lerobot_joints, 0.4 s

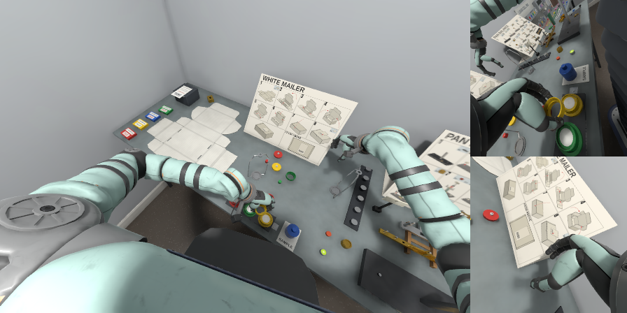R joints 37 41 -26 88 64 -77 35, 570 -244 141, 0 0 -100, 96 29 0, 53, tips 13 6 105, 18 72 105, 3 71 105. L joints 43 39 -75 122 52 -64 47, 286 -5 80, -8 -4 -100, -43 90 0, 35, tips 13 -15 104, 18 -63 105, 3 -63 105. Torso joints 317. Base. Head 17 52. Camera 94 21 656, 55 18 -82, 29 -96 -2
{"right_j1.pos": 37.2, "right_j2.pos": 40.7, "right_j3.pos": -26.1, "right_j4.pos": 88.0, "right_j5.pos": 64.2, "right_j6.pos": -76.9, "right_j7.pos": 35.3, "right_grip.pos": 65, "right_thumb_x.pos": 12.8, "right_thumb_y.pos": 6.4, "right_thumb_z.pos": 104.7, "right_index_x.pos": 17.6, "right_index_y.pos": 71.6, "right_index_z.pos": 105.4, "right_middle_x.pos": 3.0, "right_middle_y.pos": 71.5, "right_middle_z.pos": 105.0, "left_j1.pos": 43.5, "left_j2.pos": 38.6, "left_j3.pos": -74.7, "left_j4.pos": 121.7, "left_j5.pos": 52.0, "left_j6.pos": -63.5, "left_j7.pos": 46.6, "left_grip.pos": 44, "left_thumb_x.pos": 12.9, "left_thumb_y.pos": -14.9, "left_thumb_z.pos": 104.3, "left_index_x.pos": 18.4, "left_index_y.pos": -63.1, "left_index_z.pos": 105.1, "left_middle_x.pos": 2.7, "left_middle_y.pos": -62.6, "left_middle_z.pos": 104.7, "t1.pos": 316.5, "forward.pos": 0.0, "left.pos": 0.0, "turn_left.pos": 0.0, "pan.pos": 17.1, "tilt.pos": 51.6}

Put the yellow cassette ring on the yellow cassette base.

{"right_j1.pos": 37.2, "right_j2.pos": 40.7, "right_j3.pos": -26.1, "right_j4.pos": 88.0, "right_j5.pos": 64.2, "right_j6.pos": -76.9, "right_j7.pos": 35.3, "right_grip.pos": 65, "right_thumb_x.pos": 12.8, "right_thumb_y.pos": 6.8, "right_thumb_z.pos": 104.7, "right_index_x.pos": 17.6, "right_index_y.pos": 71.4, "right_index_z.pos": 105.3, "right_middle_x.pos": 3.1, "right_middle_y.pos": 71.5, "right_middle_z.pos": 105.0, "left_j1.pos": 44.9, "left_j2.pos": 33.7, "left_j3.pos": -76.7, "left_j4.pos": 118.6, "left_j5.pos": 53.3, "left_j6.pos": -63.2, "left_j7.pos": 44.3, "left_grip.pos": 25, "left_thumb_x.pos": 14.8, "left_thumb_y.pos": -35.5, "left_thumb_z.pos": 99.3, "left_index_x.pos": 17.5, "left_index_y.pos": -49.0, "left_index_z.pos": 101.9, "left_middle_x.pos": 3.2, "left_middle_y.pos": -55.7, "left_middle_z.pos": 102.8, "t1.pos": 316.6, "forward.pos": -0.1, "left.pos": -0.1, "turn_left.pos": 0.0, "pan.pos": 17.2, "tilt.pos": 51.6}
